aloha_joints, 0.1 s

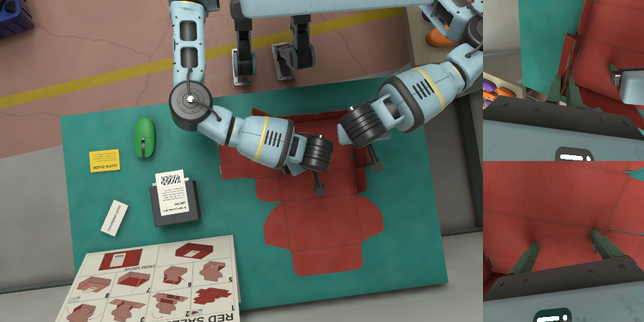R joints 132 11 -97 80 -83 85 -133, 560 -16 815, 1 1 -100, 36 -93 0, 99. L joints 150 19 -100 91 -75 106 -114, 520 129 942, 0 34 -94, -3 -94 -34, 12. Torso joints 272. Base. Camera 603 -208 1869, -6 2 -100, 13 99 1
[2.610, 0.340, -1.753, 1.582, -1.306, 1.859, -1.991, 0.11, 2.303, 0.200, -1.696, 1.399, -1.449, 1.482, -2.324, 0.90, 0.272, 0.000, 0.000, 0.000]

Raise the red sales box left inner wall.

[2.609, 0.335, -1.752, 1.577, -1.314, 1.853, -1.995, 0.24, 2.278, 0.201, -1.713, 1.397, -1.465, 1.461, -2.334, 0.91, 0.272, 0.000, 0.000, 0.000]
